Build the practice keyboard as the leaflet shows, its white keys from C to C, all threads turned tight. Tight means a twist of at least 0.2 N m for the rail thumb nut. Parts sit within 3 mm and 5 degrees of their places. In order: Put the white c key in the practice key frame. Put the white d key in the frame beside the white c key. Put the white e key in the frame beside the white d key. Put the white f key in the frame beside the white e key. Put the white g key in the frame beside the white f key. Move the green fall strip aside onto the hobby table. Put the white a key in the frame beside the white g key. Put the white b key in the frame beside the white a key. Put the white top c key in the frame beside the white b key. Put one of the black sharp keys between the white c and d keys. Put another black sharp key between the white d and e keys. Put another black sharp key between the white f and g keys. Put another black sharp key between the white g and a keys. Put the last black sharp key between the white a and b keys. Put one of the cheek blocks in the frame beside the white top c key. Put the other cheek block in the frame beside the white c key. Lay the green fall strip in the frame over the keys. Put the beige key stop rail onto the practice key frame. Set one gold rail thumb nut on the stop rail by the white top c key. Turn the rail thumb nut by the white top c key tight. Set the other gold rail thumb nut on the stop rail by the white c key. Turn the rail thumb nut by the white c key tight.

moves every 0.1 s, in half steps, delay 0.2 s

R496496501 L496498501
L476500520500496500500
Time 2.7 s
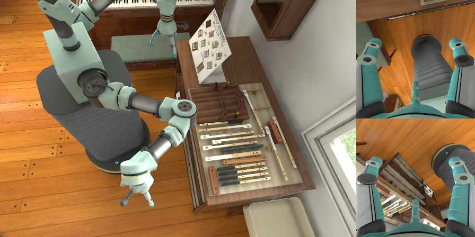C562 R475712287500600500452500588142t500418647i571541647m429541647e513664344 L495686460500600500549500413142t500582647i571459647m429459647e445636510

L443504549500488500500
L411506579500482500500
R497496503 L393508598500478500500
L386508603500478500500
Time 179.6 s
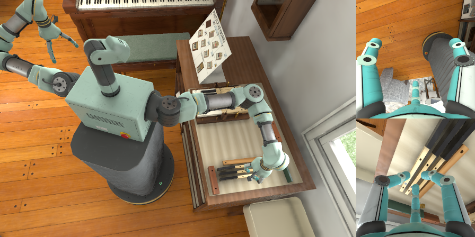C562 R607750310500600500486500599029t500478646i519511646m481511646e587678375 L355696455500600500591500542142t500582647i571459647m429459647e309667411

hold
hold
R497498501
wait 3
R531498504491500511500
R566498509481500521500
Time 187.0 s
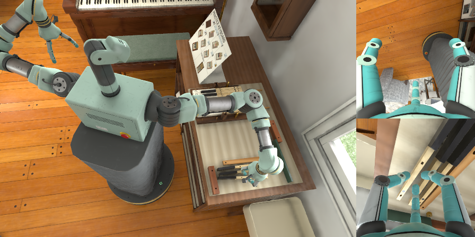C562 R606761308500600500497500600029t500478646i519511646m480512647e588682372 L355696455500600500591500542142t500582647i571459647m429459647e309667411

hold
R498504499
Ri500502500
Ri500502501
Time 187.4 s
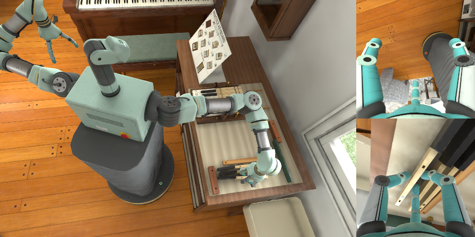C562 R606765308500600500497500600028t500478646i519510646m480512647e587685372 L355696455500600500591500542142t500582647i571459647m429459647e309667411

Rt500508500i493497500m507496500
Rt500511500i490495500m510494500
Rt500506500i494498500m506497500
Rt500506496i491495495m508495495
Rt500516490i482487486m518488486
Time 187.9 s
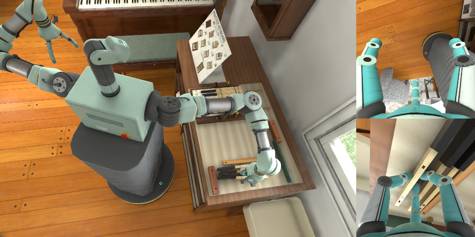C562 R606765308500600500497500600018t500483647i515509647m485509647e587685372 L355696455500600500591500542142t500582647i571459647m429459647e309667411

Rt500524484i474482477m526483477
R499494497t500525484i480483482m520484482
R498486499t500527483i481482483m518483484
R498464499t500525485i477483481m521483482
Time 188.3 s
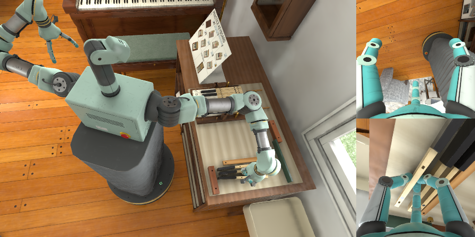C562 R606765308500600500497500600007t500485645i506507642m495507642e587685372 L355696455500600500591500542142t500582647i571459647m429459647e309667411

R498434499i477483480
R499406497m521483481
R498388499
R498380499
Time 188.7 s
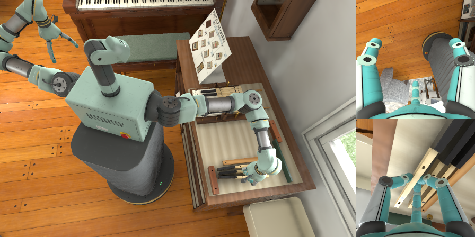C562 R606761308500600500497500600006t500485645i505507643m495507642e587683373 L355696455500600500591500542142t500582647i571459647m429459647e309667411

R498378499
R498398496
R498432496
hold
